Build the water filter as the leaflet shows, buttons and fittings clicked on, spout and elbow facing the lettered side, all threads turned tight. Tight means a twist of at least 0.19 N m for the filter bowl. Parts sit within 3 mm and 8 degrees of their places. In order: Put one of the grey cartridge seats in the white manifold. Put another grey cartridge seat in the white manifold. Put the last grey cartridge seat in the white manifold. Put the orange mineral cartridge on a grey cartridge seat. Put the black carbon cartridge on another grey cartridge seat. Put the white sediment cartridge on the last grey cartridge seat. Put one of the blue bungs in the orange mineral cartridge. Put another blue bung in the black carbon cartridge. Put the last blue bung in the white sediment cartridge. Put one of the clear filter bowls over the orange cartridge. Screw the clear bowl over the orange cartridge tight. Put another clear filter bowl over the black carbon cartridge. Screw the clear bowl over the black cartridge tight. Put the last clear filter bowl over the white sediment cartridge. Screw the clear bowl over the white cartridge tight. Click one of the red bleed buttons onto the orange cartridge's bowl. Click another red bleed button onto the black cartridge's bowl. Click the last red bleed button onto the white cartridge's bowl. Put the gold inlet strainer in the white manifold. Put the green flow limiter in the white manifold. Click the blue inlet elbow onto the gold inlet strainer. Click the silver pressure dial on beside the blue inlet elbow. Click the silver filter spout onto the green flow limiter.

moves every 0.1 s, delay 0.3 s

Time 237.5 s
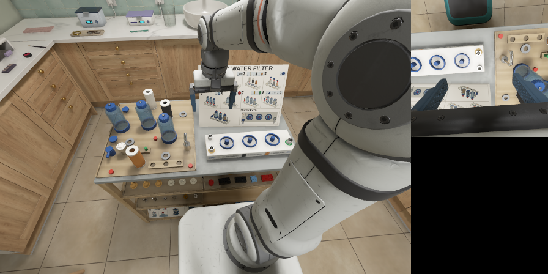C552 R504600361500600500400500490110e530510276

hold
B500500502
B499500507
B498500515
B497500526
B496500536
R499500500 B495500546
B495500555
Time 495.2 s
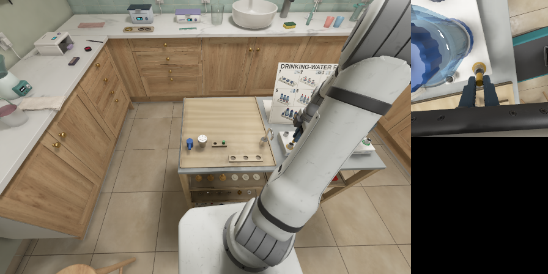C552 R596649364500600500487500401012e559523312

hold
hold
hold
R500504500
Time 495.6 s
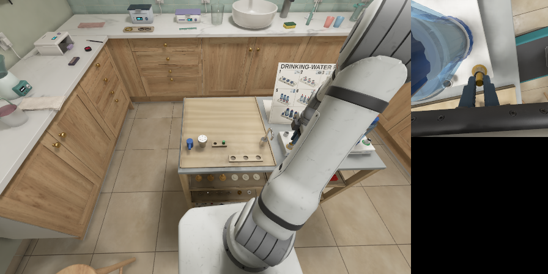C552 R595653364500600500487500401012e561524314

R500509500
R500513500
R500512500
R500507500
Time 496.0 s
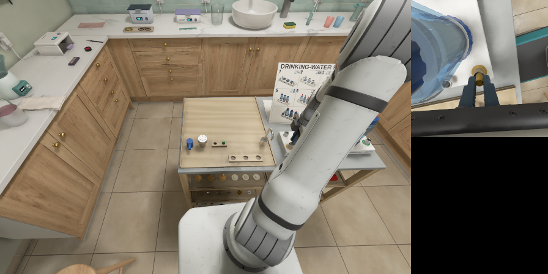C552 R595655364500600500487500401012e561525315

hold
hold
hold
R500500500500500500510
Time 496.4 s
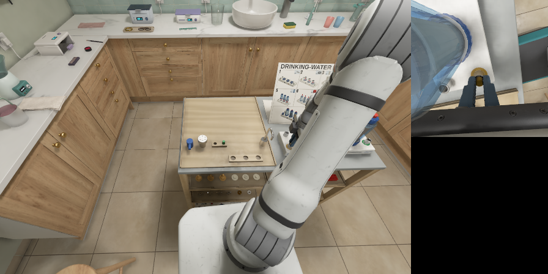C552 R595658364500600500487500401012e562526317

R500500500500500500509
hold
hold
hold
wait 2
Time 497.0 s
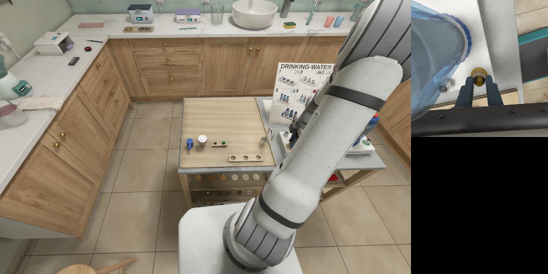C552 R595658364500600500487500401020e562526317

hold
R500490501
R499479501500500500505
R493469501500503499500
R485466500499507499500
R475466502499513499500
R468468503499517499500
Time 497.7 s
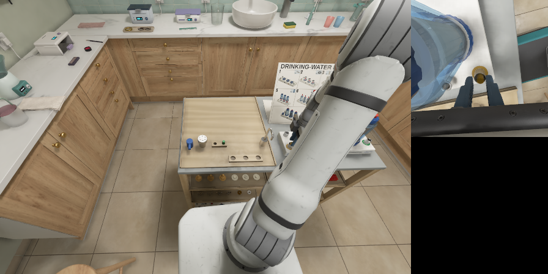C552 R595656364500600500487500401021e561525314

R464471503499519498500
R463474503499519498500
R462480503499519498500
R461487504499519499500
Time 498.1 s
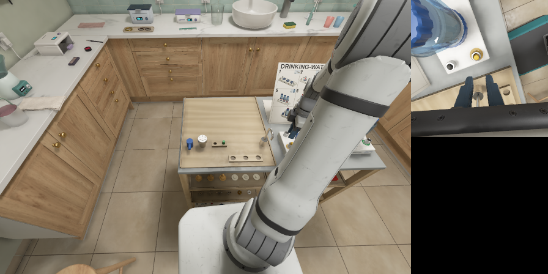C552 R588642365501600499475500403021e551519307

R459496504499519499500
R458502504499519499500
R461508503498519499500
R464513503498519499500
